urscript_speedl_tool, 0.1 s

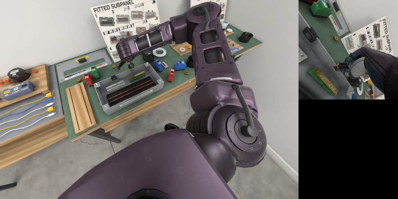R -110 418 455, 26 94 22, -59 -3 81, 9, tips 13 27 104, 21 48 106, 5 49 105, -9 36 47, -18 35 43. Base. Camera 1360, 0 88 47, 100 0 0

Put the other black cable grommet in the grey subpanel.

speedl(in_tool([0.000, 0.000, 0.000, 0.01, -0.21, -0.03]), a=5)
rq_move(255)
set_thumb([0.000, 0.000, 0.000])
set_index([0.000, 0.000, 0.000])
set_middle([0.000, 0.000, 0.000])
set_ring([0.000, 0.000, 0.000])
set_little([0.000, 0.000, 0.000])
set_base([0.000, 0.000, 0.00])
